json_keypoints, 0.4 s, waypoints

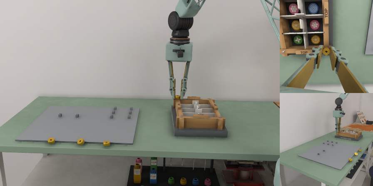R 687 -238 102, 0 0 -100, 88 47 0, 25. Base. Camera -93 950 530, 62 -73 -29, -76 -65 0
{"arm": {"points": [687.2, -238.3, 222.3, 667.2, -249.0, 102.4, 706.9, -227.7, 102.3]}, "base": [0.0, 0.0, 0.000]}

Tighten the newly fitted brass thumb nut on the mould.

{"arm": {"points": [688.4, -237.4, 222.3, 678.0, -239.5, 102.4, 697.6, -235.7, 102.3]}}
